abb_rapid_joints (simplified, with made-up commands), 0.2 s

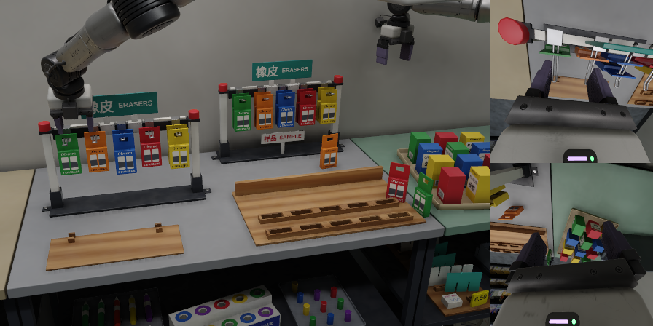R joints 20 49 -38 106 51 -91 32, 431 -328 1155, 0 1 -100, 8 -100 -1, 94. L joints 20 67 -42 58 96 -45 -43, 437 667 1104, 33 -9 -94, -28 -96 -1, 60. Torso joints 720. Base. Camera -835 868 1583, 80 -42 -43, -46 -89 0
T_ROB_R: MoveAbsJ [20.3,49.0,-37.7,106.0,50.8,-90.5,32.1], v10, fine, tool0;
T_ROB_R: g_MoveTo 94.0;
T_ROB_L: MoveAbsJ [19.5,66.6,-42.4,58.1,96.0,-44.9,-43.0], v10, fine, tool0;
T_ROB_L: g_MoveTo 59.8;
Set_torso [720.1];
Set_base [0.0,0.0,0.0];

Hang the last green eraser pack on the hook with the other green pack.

T_ROB_R: MoveAbsJ [20.3,49.0,-37.7,106.0,50.8,-90.6,32.1], v10, fine, tool0;
T_ROB_L: MoveAbsJ [11.5,72.5,-43.7,74.7,93.1,-38.3,-35.3], v400, fine, tool0;
T_ROB_L: g_MoveTo 61.0;
